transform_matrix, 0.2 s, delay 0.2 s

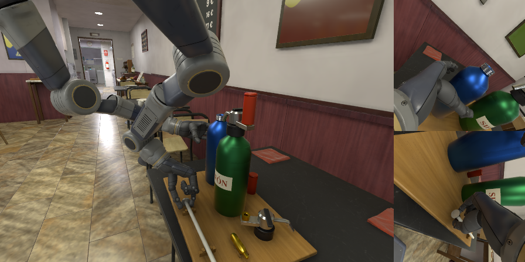R 371 -65 33, -26 -46 -85, 87 -49 0, 9, tips 15 28 125, 15 62 126, 6 43 74, -10 40 66, -22 39 59. L 560 -16 174, -18 -96 -21, -98 18 0, 96, tips 15 20 119, 21 -113 120, 4 -113 121, -13 -114 118, -28 -111 98. Base. Camera 33 -382 409, 73 61 -32, 65 -76 2
right matrix: 0.417 0.871 -0.259 0.371 0.737 -0.491 -0.465 -0.065 -0.532 0.003 -0.847 0.033; gripper: 0.009; thumb: 0.015 0.028 0.125; index: 0.015 0.062 0.126; middle: 0.006 0.043 0.074; ring: -0.010 0.040 0.066; little: -0.022 0.039 0.059
left matrix: -0.042 -0.983 -0.178 0.560 -0.206 0.183 -0.961 -0.016 0.978 -0.004 -0.210 0.174; gripper: 0.096; thumb: 0.015 0.020 0.119; index: 0.021 -0.113 0.120; middle: 0.004 -0.113 0.121; ring: -0.013 -0.114 0.118; little: -0.028 -0.111 0.098
base: 0.000 0.000 0.000

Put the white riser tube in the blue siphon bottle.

right matrix: 0.417 0.871 -0.258 0.371 0.738 -0.491 -0.463 -0.065 -0.530 0.003 -0.848 0.033; gripper: 0.000; thumb: 0.015 0.038 0.124; index: 0.017 0.053 0.126; middle: 0.006 0.043 0.075; little: -0.021 0.039 0.060
left matrix: -0.042 -0.983 -0.178 0.560 -0.207 0.183 -0.961 -0.016 0.978 -0.004 -0.211 0.174; thumb: 0.016 0.019 0.119; middle: 0.004 -0.114 0.121; little: -0.028 -0.111 0.097
